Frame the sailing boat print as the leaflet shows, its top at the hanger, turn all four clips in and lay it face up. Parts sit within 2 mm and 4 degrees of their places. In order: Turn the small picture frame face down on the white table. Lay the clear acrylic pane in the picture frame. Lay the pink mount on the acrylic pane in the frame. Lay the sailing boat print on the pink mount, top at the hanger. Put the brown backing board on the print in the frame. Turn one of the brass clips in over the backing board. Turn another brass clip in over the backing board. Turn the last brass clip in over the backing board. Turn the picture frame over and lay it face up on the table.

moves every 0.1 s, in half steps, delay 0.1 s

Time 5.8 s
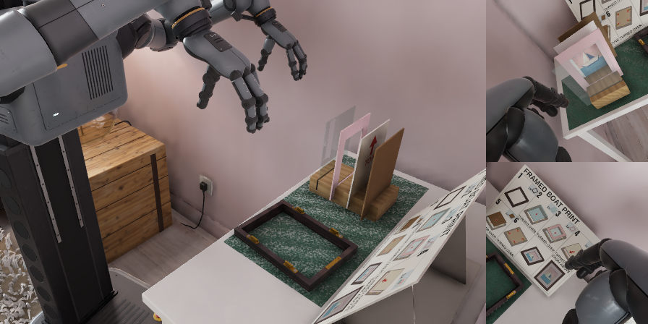C532 R497574413500600499587499450096t517487622i529606624m506607625r482607621e418544358 L527598534501600500413501550096t517513622i529394623m506393625r482393621e434589584

hold
B495500500
B482500500
B469500500
B464500500
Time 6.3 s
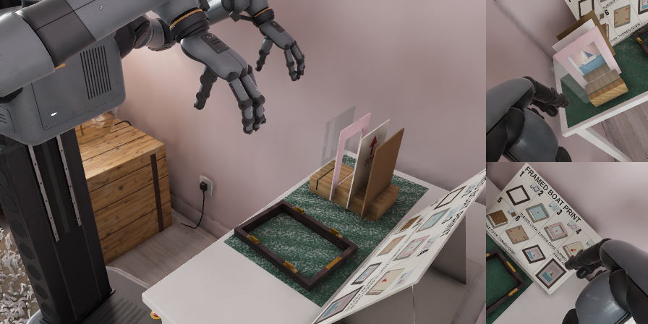C532 R494575414500600500587500450096t517487622i529606623m506607625r482607621e415544359 L524599536500600501413500550096t517513622i529394623m506393625r482393621e432589585

B470500500
B484500500
hold
hold
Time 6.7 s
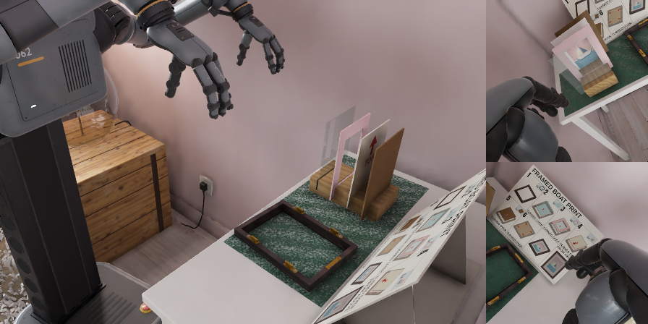C532 R482573421501600499587499450096t517487622i529606623m506607625r482607621e405544365 L513598543501600500413501550096t517513622i529394623m506393625r482393621e421589592

hold
hold
hold
hold
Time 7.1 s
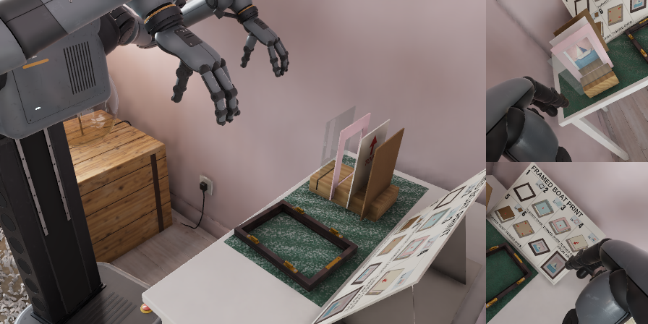C532 R483573420500600499587499450096t517487622i529606623m506607625r482607621e405544365 L514598542501600500413501550096t517513622i529394623m506393625r482393621e422589591

hold
hold
hold
hold
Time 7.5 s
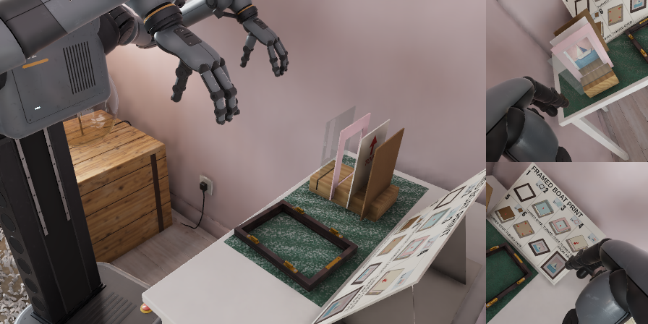C532 R484574420500600499587500450096t517487622i529606623m506607625r482607621e405544365 L515598541501600500413500550096t517513622i529394623m506393625r482393621e422589591

Lr500501500
Lr502518501
Lr504548490
Lr505562462
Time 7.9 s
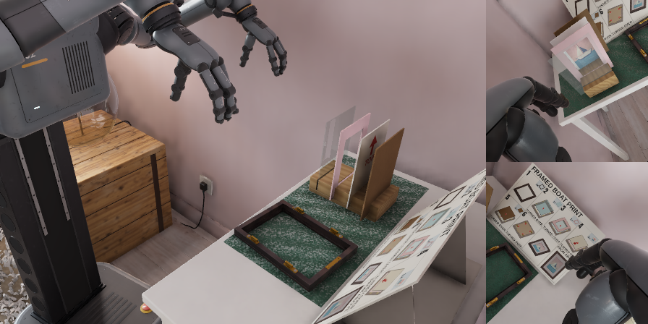C532 R484574420500600499587499450096t517487622i529606623m506607625r482607621e405544365 L514598542501600500413501550096t517513622i529394623m506393625r483405622e421589591

Lr503546450
Lr501519461
hold
Lr500501494
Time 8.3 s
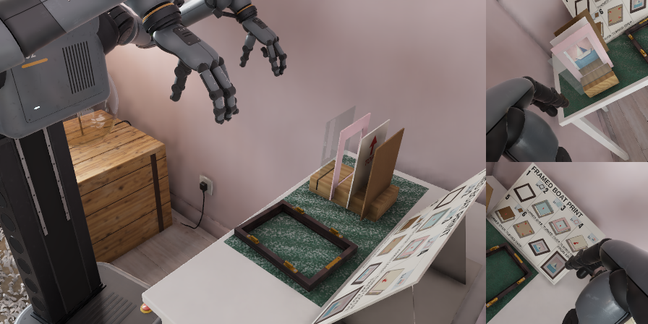C532 R483574420500600499587499450096t517487622i529606623m506607625r482607621e405544365 L514598542501600500413501550096t517513622i529394623m506393625r487461573e421589591

R501500498t500502501i500498501m500498500r500498500 L501502498t500498501i500502501m500502500r500499495
R509500491499492497500t500507502i499493501m500492500r501492500 L507516494499496502500t500493502i499507501m500508500
R520500481498482495500t500511501i499489501m500488500r501488500 L518532486500488504500t500489502i499511501m500512500r500499498
R535500468499474493500t500511501i499488500m500488500r501489500 L524544463500480509500t500490501i499512500m500512500
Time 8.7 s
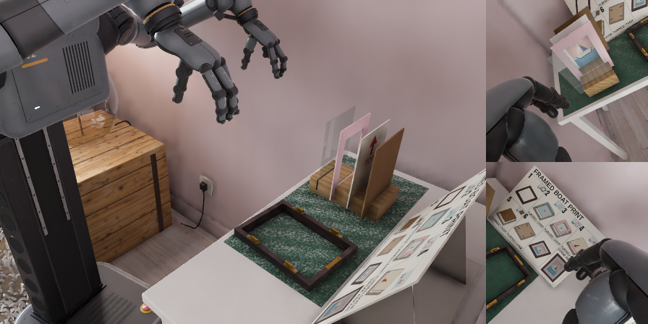C532 R486574418502600499590497456089t517494624i528598625m506600625r483599621e404545364 L516602540499600500411499546089t517507624i528402625m506400625r487460567e423589592

R545500459500466491500t500512500i499489500m500488500r501489500 L527550438501472512500t500488500i499511500m500512500
R548502454499462488500t500511500i499488500m500488500r501488500 L527550420502466514500t500490500i499512500m500512500
R545502455499464488500t500512500i499488500m500488500r501488500 L526546413502466514500t500490500i499512500m500512500
R536502466500472491500t500512500i499488500m500488500r501488500 L524544412501466512500t500488500i499512500m500512500
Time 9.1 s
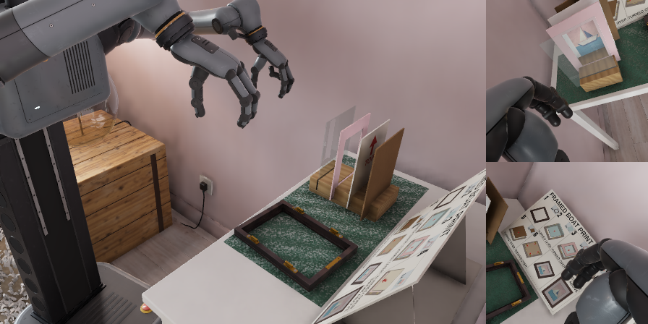C532 R495574410508600499597491478063t517506624i527585625m506586625r484586621e400549361 L521611527490599500404490528064t517495624i527415625m506414625r487460567e432583591

R525500479499480493500t500510500i500495500m500495500r500495500 L521542413502466510500t500490500i499512500m500512500e592424473
R514500489t500503500i500495500m500495500r500495500 L517534426500472509500t500490500i499507500m500511500e583420468
R504500497501496498500t500502500m500497500r500497500 L514524442499478506500t500491500i500505500m500505500
Ri500498500m500499500 L511520452500480504500t500499500
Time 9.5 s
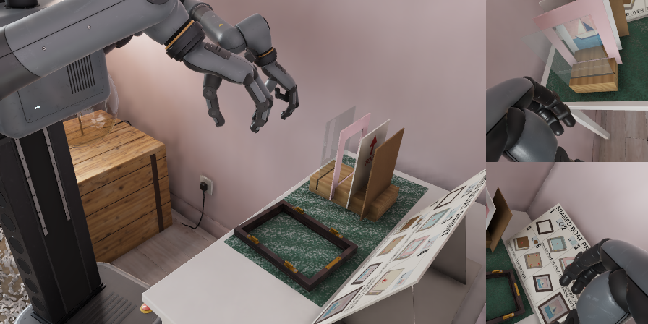C532 R500574406512599500599488490044t517516624i526576625m506577625r485577621e398553359 L525620509482598498402482506038t517482624i526427625m506428625r487460567e452568586

Rt500499500m500499500 L513520453500480504500t500501500i500501500m500501500e554514466
Rt500502500i500498500m500499500 L517524440500476504500t500497500i500501500e561584454
Rt500510498i500494499m500496499 L519532421502474505500t501487498i500506499m500505499r500500499
Rt500502500i500499500m500499500 L520536410502472505500t500497500i500501500m500501500r500499500
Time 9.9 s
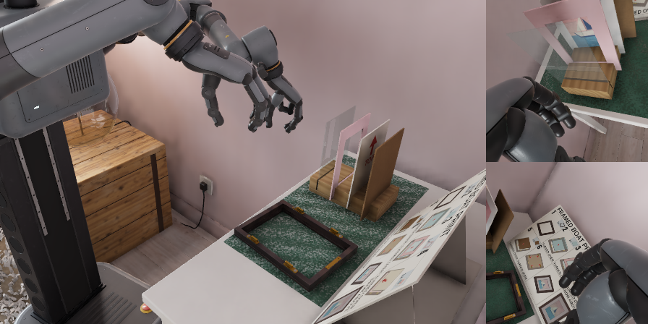C532 R499574406513599500599487491041t517517624i526574625m506576625r485576621e398553359 L528625497479598495403479488033t517479624i526429625m506430625r487460567e464570577

Ri500502500 L520536406502472505500t499500500r500500501e566566405
L520534406503470504500r500500501e557552401
L522532406502470501500t500501500
L524536407501470498500
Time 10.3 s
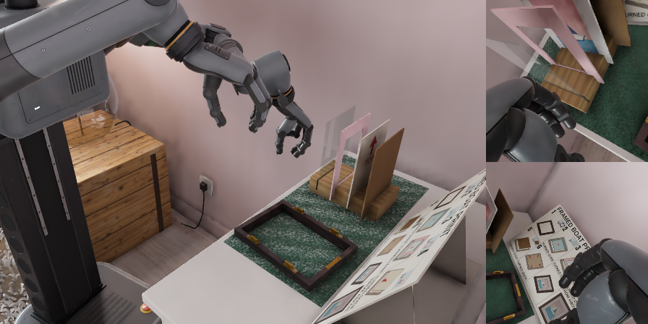C532 R499574406513599500599487491039t517519624i526575625m506575625r485576621e398553359 L534633474476597491410475464030t517477624i526430625m506430625r487460567e481589551

L525536410501470498500
L526536411500470500500
L530538412501472498500
L534538419499474497500
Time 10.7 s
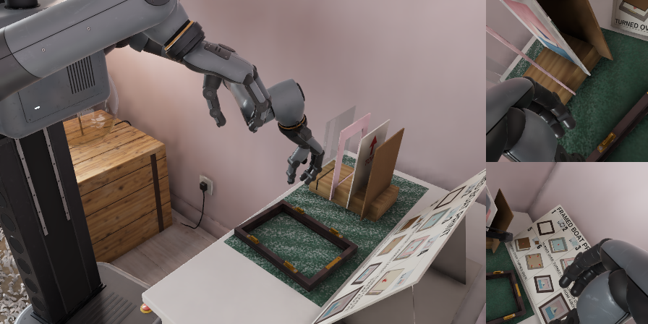C532 R500574406513599500599487491040t517519624i526575625m506575625r485576621e398553359 L539641457478597488419475447030t517477624i526430625m506430625r487460567e485594533

L538538427497474496500
L536532451497482496500
L531522477499490497500
L520512494
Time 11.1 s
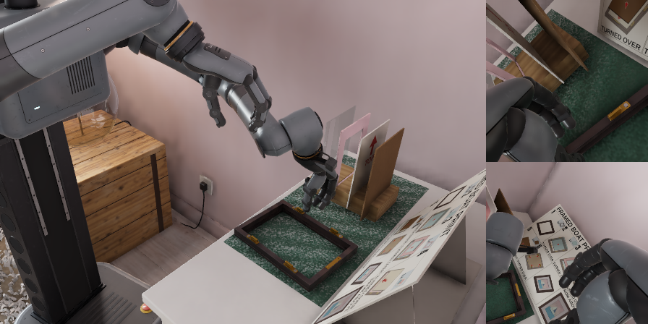C532 R500574406513599500599488491040t517519624i526575625m506575625r485576621e398553359 L546648443482597484428476435030t517477624i526430625m506430625r487460567e486595512

L508504502498498499500
hold
hold
L503522499500498500500t500497500i500502500m500502500
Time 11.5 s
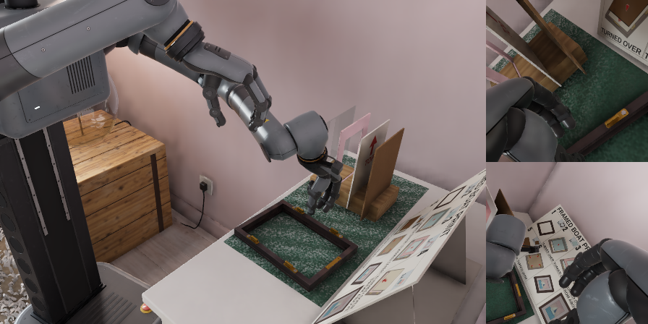C532 R500574406513599500599487491040t517519624i526575625m506575625r485576621e398553359 L548649443482597484429476434030t517477624i526430625m506430625r487460567e485595509

L504546497498496499500t500495500i500505500m500505500e494508489
L503552499t500495500m500505500e493512490
L502542501t500495500i499505500m500505500e494510493
L500530500t500496500i499505500m500505500
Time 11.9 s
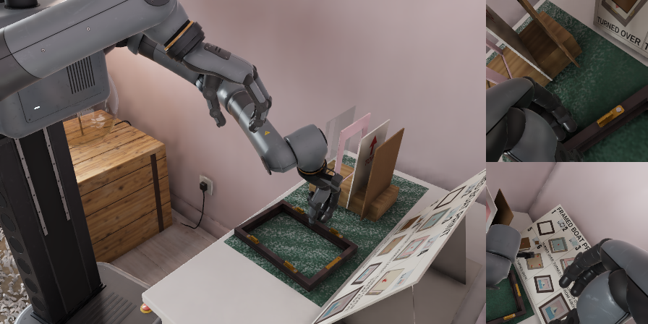C532 R500574406513599500599488491040t517519624i526575625m506575625r485576621e398553359 L549658443483597483430476433021t517472624i525434625m506435625r487460567e484597507

L498516499t500496500i499505500m500505500
L499508502t500496500i499506500m500505500
Lt500496500i499505500m500503500
Lt500499500i500501500m500501500
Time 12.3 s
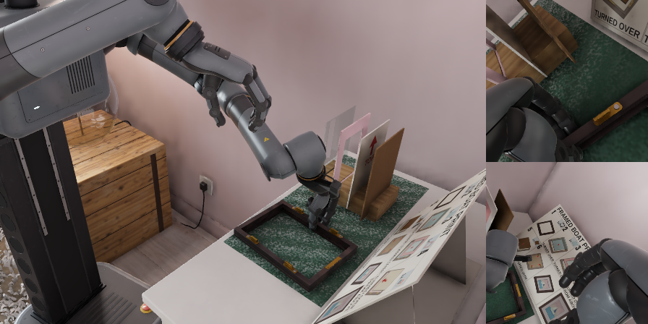C532 R499574406513599500599487491040t517519624i526575625m506575625r485576621e398553359 L549661443483597483430476433011t517468624i525441625m506440625r487460567e483598507

L498502499t501485495i500506497m500506497r500500498
L498498499t503472488i499512495m500512494r500500497
L500492500t505463481i499518492m500517490
L500482500t505465482m500517491r500500497
L500476500i498519492m500518491r500500497
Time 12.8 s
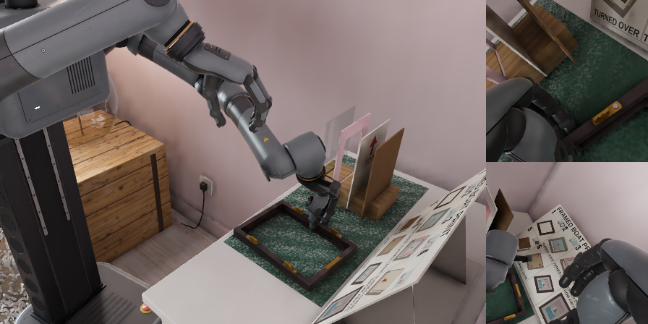C532 R500574406512599500599488491040t517519624i526575625m506575625r485576621e398553359 L549660443483597483430476433007t517465623i525442624m506442624r487460564e484598507

L499482502r500500497
L500490500r500500497
L500496500
Lr500500497
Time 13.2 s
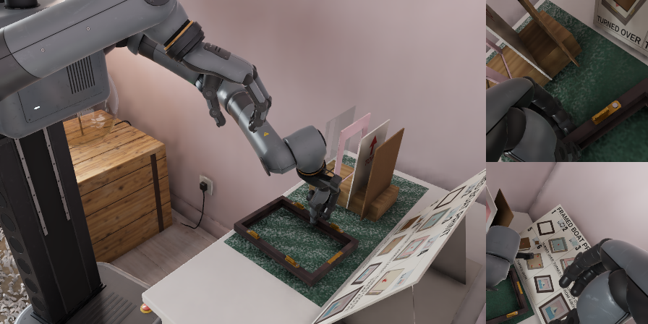C532 R500574406513599500599487491040t517519624i526575625m506575625r485576621e398553359 L549657443483597483430476433006t517465623i525442624m506442624r487460561e484597507

L501498498499504502500
L504496491499520502500
L509496480499540502500r500499499
L512494470500554500500
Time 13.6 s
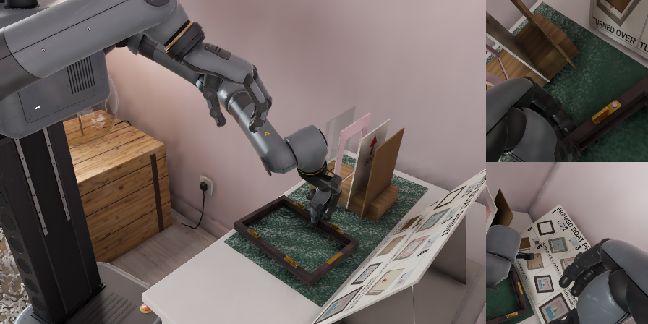C532 R500574406513599500599488491040t517519624i526575625m506575625r485576621e398553359 L549657442482597484426476437006t517465623i525442624m506442624r487460558e484596507

L510494465498564499500
L503494460498568499500r500499499
L499494460497568501500e507486499
L494494457497568501500e506486496
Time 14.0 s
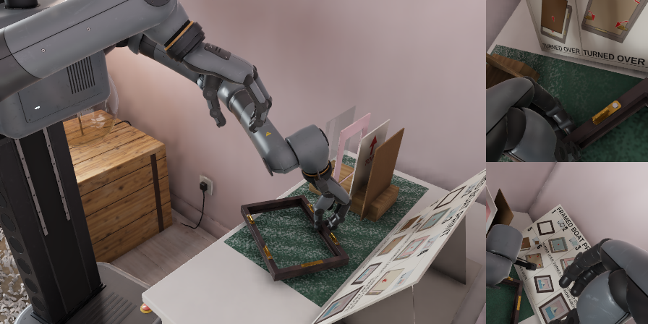C532 R500574406513599500599488491040t517519624i526575625m506575625r485576621e398553359 L551656435477597494406476477006t517465623i525442624m506442624r487458557e485595507

L488496459498566499500e504490495
L479496459498566499500e504494495
L474496461499568502500e503492495
L469496463499568502500e503492495
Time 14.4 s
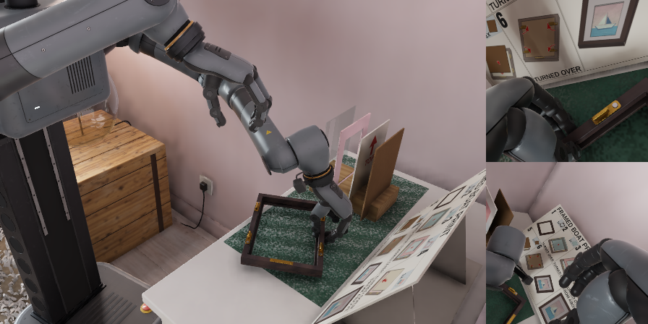C532 R500574406513599500599487491040t517519624i526575625m506575625r485576621e398553359 L548656426477597506406476526006t517465623i525442624m506442624r487458557e486592506

L464496463497568501500e502494496
L457496469498568499500e503498499
L455496473500568500500e501496498
L450496479499566502500e504494497
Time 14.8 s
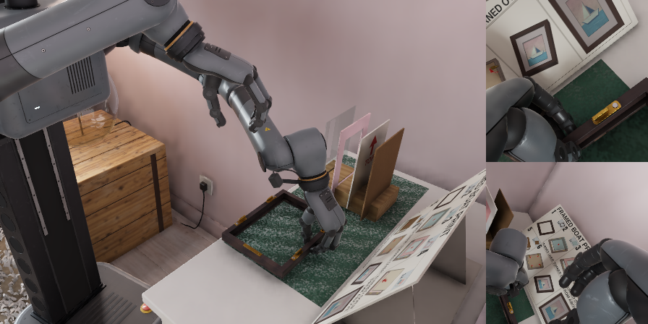C532 R500574406513599500599488491040t517519624i526575625m506575625r485576621e398553359 L541655418483597516431477569006t517465623i525442624m506442624r487458557e486591505

L447496482499566502500
L443498489500568500500
L441498494500568500500
L440498501502568501500
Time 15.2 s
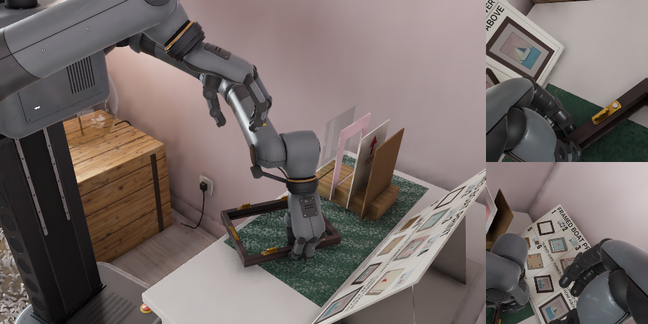C532 R500574406513599500599488491040t517519624i526575625m506575625r485576621e398553359 L528655414495597522480478595006t517465623i525442624m506442624r487458557e487591506

L440498505502568501500
L441500512501566503500
L442500519502566501500
L444502525502568501500
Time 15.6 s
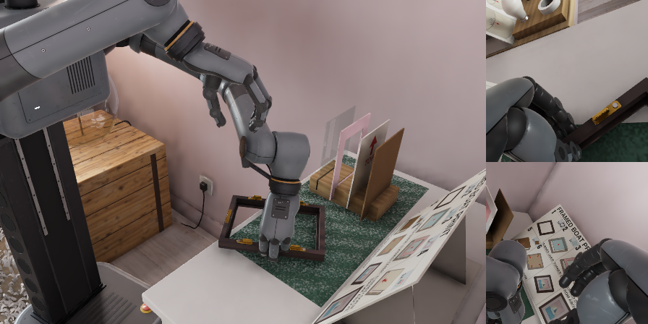C532 R500574406513599500599488491040t517519624i526575625m506575625r485576621e398553359 L518655415504597522522478595006t517465623i525442624m506442624r487458557e487591507

L450504527502564501500e503496508
L463512522502548501500e502498505
L477520516502530501500e498504499
L489522508
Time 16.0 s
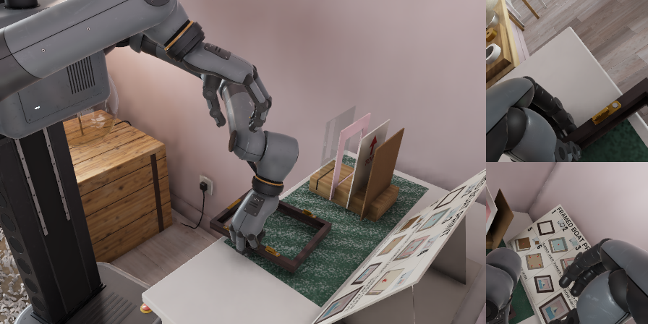C532 R500574406513599500599488491040t517519624i526575625m506575625r485576621e398553359 L507657420514597517563477574006t517465623i525442624m506442624r487458557e487592509

L498516504
L499508502503500499500
hold
hold
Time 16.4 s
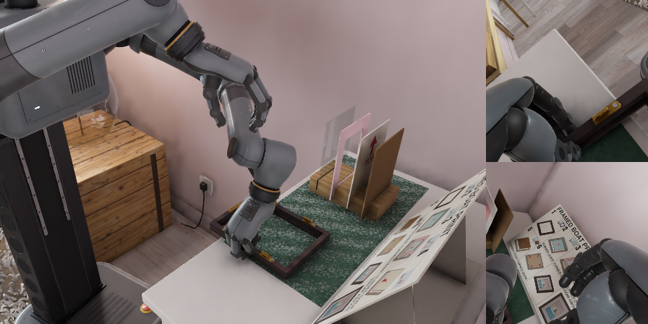C532 R500574406513599500599488491040t517519624i526575625m506575625r485576621e398553359 L506660421514597518566477572006t517465623i525442624m506442624r487458557e486593509

L500498500501500498500
L500500500t504473488i499515494m500513493r500499500
Lt501490497i500505498m500505498r500499500
Lt500501500i500499500m500499500r500501500
Lt500501500r500501500
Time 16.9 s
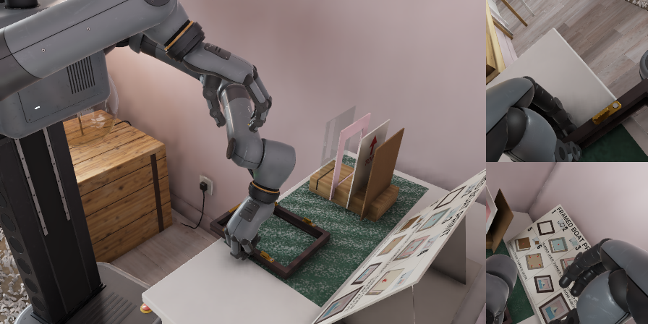C532 R500574406513599500599488491040t517519624i526575625m506575625r485576621e398553359 L506661421515597518566477572007t517466623i525442624m506442624r486457557e486593509

Lt500501500i500498500m500498500
Lt500501500i500498500m500498500
Lt500505500i501494500m500494500r500500502
Lt500509500i501492500m500492500r500501505
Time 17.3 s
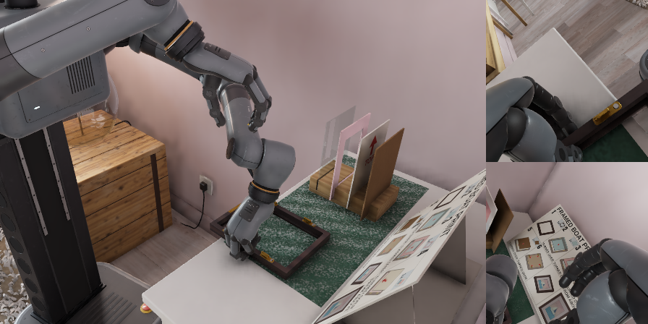C532 R500574406513599500599487491040t517519624i526575625m506575625r485576621e398553359 L506660421515597518566476572012t517468624i525439625m506439625r487458557e486593509

Lt500507500r500501505
Lr500501506
Li500498500r500501505
Li500498500
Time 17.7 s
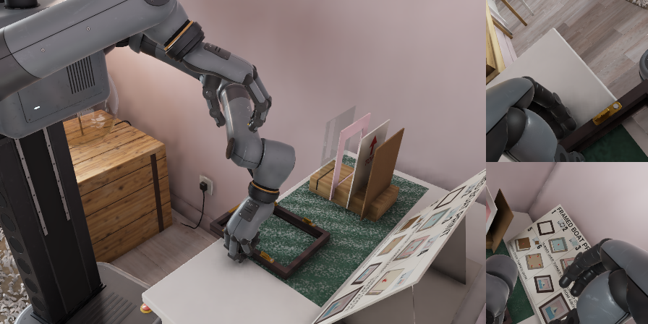C532 R500574406513599500599487491040t517519624i526575625m506575625r485576621e398553359 L506660421515597518566476571027t517476624i525432624m506432625r487459562e486592509

Lr500500502
hold
L500496500r500500501
L500480500
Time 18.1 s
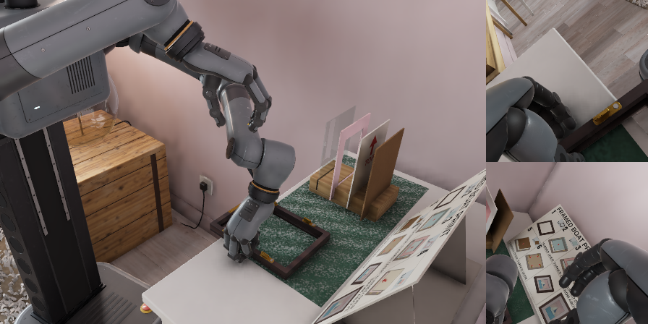C532 R500574406513599500599487491040t517519624i526575625m506575625r485576621e398553359 L506660421515597518566476571028t517476623i526431624m506431625r487460566e486592509

L501458503
L506432507498496499500
L513412515498490499500i500501500
L526410530497480501500
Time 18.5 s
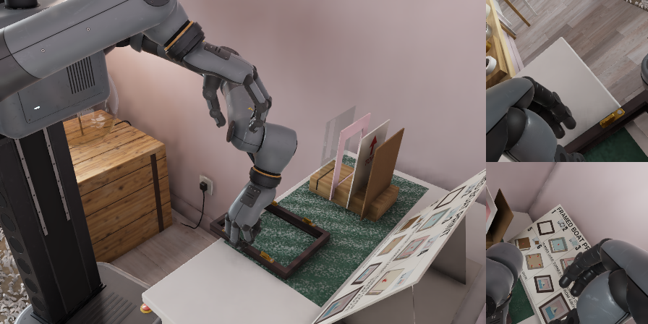C532 R500574406513599500599487491040t517519624i526575625m506575625r485576621e398553359 L508646422515597518563477574028t517476623i526430624m506431625r487460567e489588513

L537418544496472500500
L545428554496466500500e509466566
L552436560495462502500e505464569
L554440563493460501500e498472570
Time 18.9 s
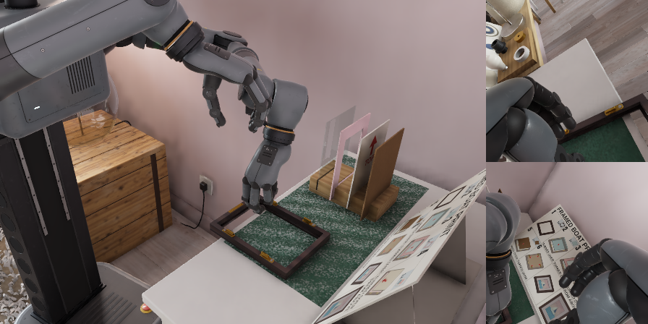C532 R500574406513599500599487491040t517519624i526575625m506575625r485576621e398553359 L515632432512598517546479586028t517476623i526431624m506431625r487460567e491582523

L555446566494460499500e492478569
L559450567494458499500e489476566
L560454570494456499500e486476564
L560456570494456499500e485470559
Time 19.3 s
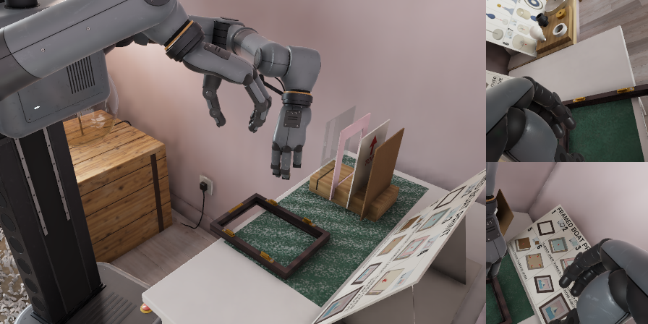C532 R500574406513599500599487491040t517519624i526575625m506575625r485576621e398553359 L528620446507599514517485597028t517476623i526431624m506431625r487460567e489577538

L560460570494456499500
L562462571491454500500
L562464571491454500500
L561466573494454499500
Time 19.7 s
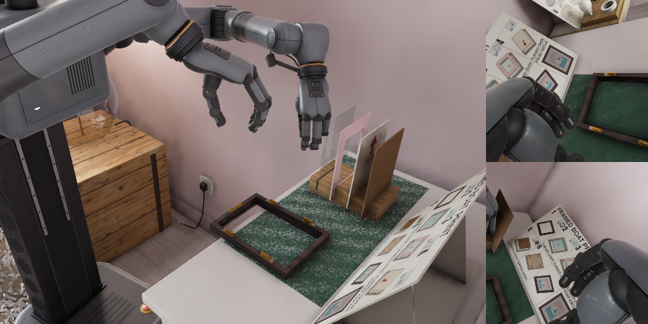C532 R500574406513599500599487491040t517519624i526575625m506575625r485576621e398553359 L541611462502599510483491598028t517476623i526431624m506431625r487460567e485571551

L563468574494454499500
L563470574494454499500
L561476573494454499500
L560480570492456498500
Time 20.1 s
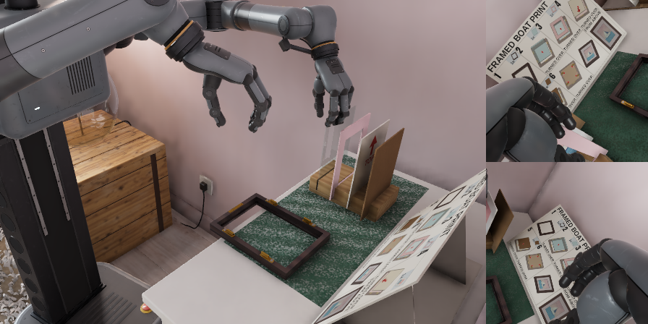C532 R500574406513599500599487491040t517519624i526575625m506575625r485576621e398553359 L554604478500600505450496587028t517476623i526431624m506431625r487460567e481566559

L557486567494458499500
L543496553496466498500
L528504535498478499500e490490511
L513506515498490499500
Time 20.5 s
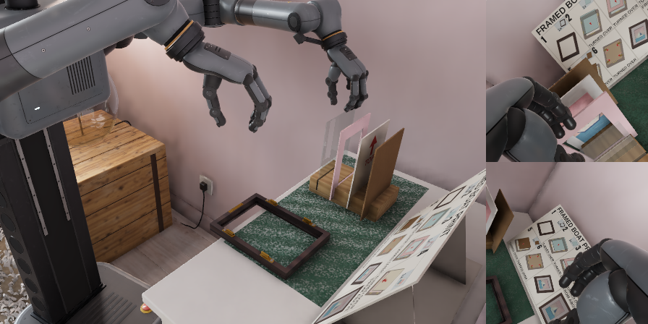C532 R500574406513599500599487491040t517519624i526575625m506575625r485576621e398553359 L565602491500600500428500570028t517476623i526431624m506431625r487460567e478564563

L505502504
hold
hold
L500514500501498498500t500497500i500502500m500503500
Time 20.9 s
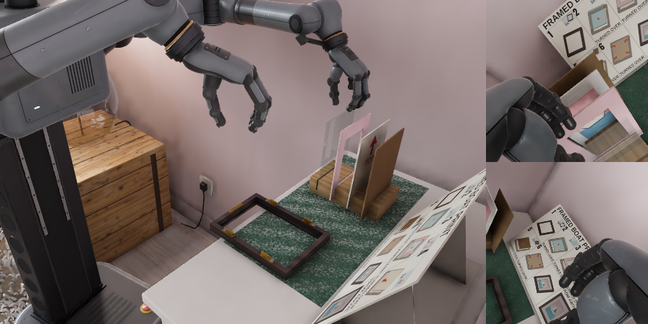C532 R500574406513599500599488491040t517519624i526575625m506575625r485576621e398553359 L566603492500600499426500568028t517476623i526431624m506431625r487460567e478563563

L500528500t500495500i500504500m500505500
L498538499502498501500t500495500m500505500
L498540499t500496500i500504500m500505500
L498532499t500496500i500504500m500505500
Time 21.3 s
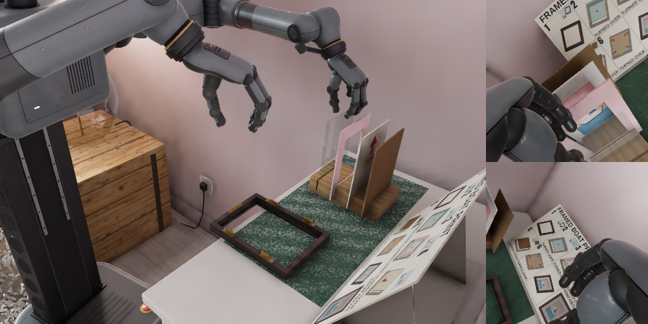C532 R500574406513599500599487491040t517519624i526575625m506575625r485576621e398553359 L566610492500600500425500566018t517471623i525435624m506437625r487460567e478566564

L500520500t500496500i500504500m500505500
L500508500t500496500i500504500m500505500
Lt500496500i500504500m500505500
Lt500496500i500504500m500505500
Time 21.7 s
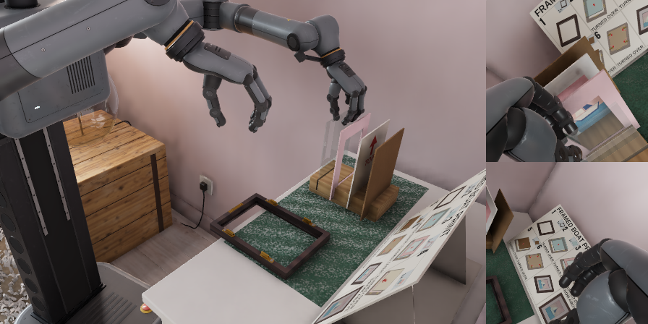C532 R500574406513599500599487491040t517519624i526575625m506575625r485576621e398553359 L566613492500600500425500567009t517467624i525440624m506442625r487460567e478567564

Lt500496500i500504500m500505500
Lt500496500i500505500m500504500
Li500505500m500501500
Lt500501500i500505500
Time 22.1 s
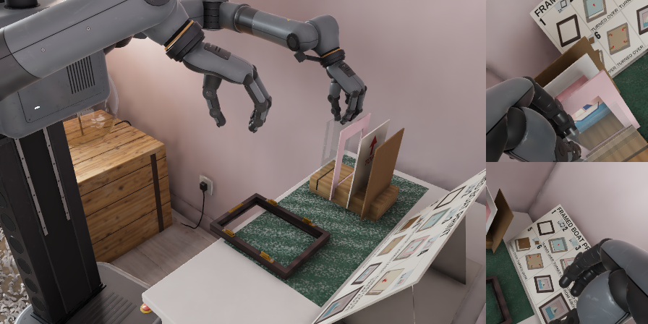C532 R500574406513599500599487491040t517519624i526575625m506575625r485576621e398553359 L566613492500600500425500567001t517464624i524445625m506447625r487460567e478567564

Lt501486495i500505498m500508496r500500499
Lt503472488i499511494m500515492r500500497
L500496500t506462480i499516491m500519489
L500488500t506465481r500500497
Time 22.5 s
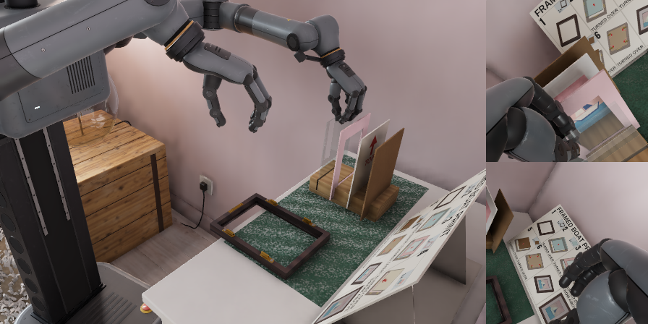C532 R500574406513599500599488491040t517519624i526575625m506575625r485576621e398553359 L566613492500600501425500567000t516461623i524447624m506448625r487460565e478567564

L500474500t506465481m500519488r500500497
L498458499r500500497
L493438492r500500497
L485428480500498500500
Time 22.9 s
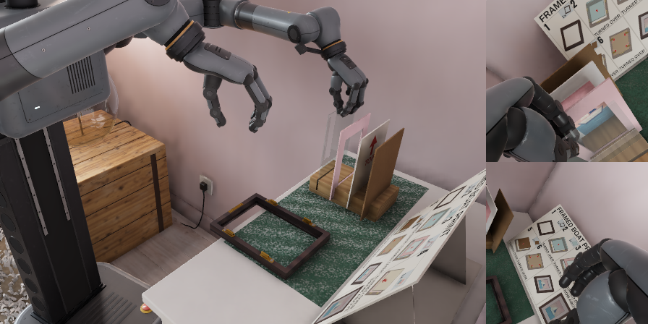C532 R500574406513599500599488491040t517519624i526575625m506575625r485576621e398553359 L566606492500600500425500567000t516460623i524447624m506448625r487460561e478565564

L472448456498494499500r500499497
L459474432498492499500
L454492419499492497500
L454498414499490497500i499518492r500499499
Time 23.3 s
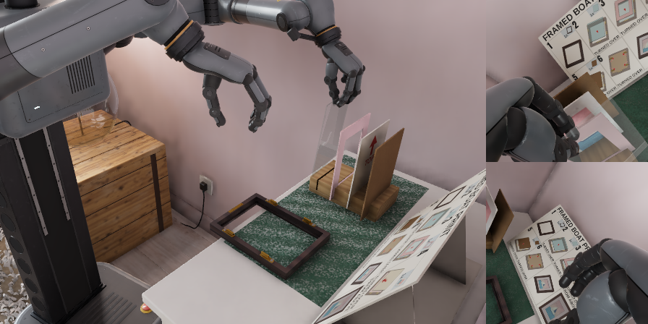C532 R500574406513599500599487491040t517519624i526575625m506575625r485576621e398553359 L559597481501600499423501563000t516460623i524446624m506448625r487459558e479563562

L455500413496490498500e521512470
L457500413497490496500e521514465
L457502413497492496500i499518491r500499499e525520456
L457504412497492496500e526522448
